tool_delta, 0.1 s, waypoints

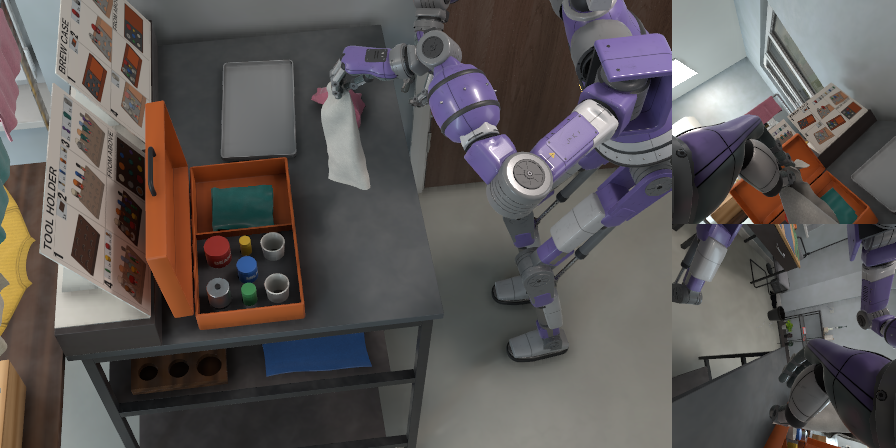R 150 1544 1468, -54 77 -34, 53 0 -85, 35, tips 15 22 124, 21 72 125, 4 72 125, -13 72 122. L -10 1334 1297, -47 88 7, 87 47 -12, 0, tips 17 -35 123, 23 -49 125, 4 -45 125, -13 -47 122. Base. Camera 2507, -1 81 58, 100 2 0

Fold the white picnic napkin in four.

R500500500500500500499t500500500i500500500m500500500r500500500 L500500500t501477490i496517492m501506497r500500500 B500500500
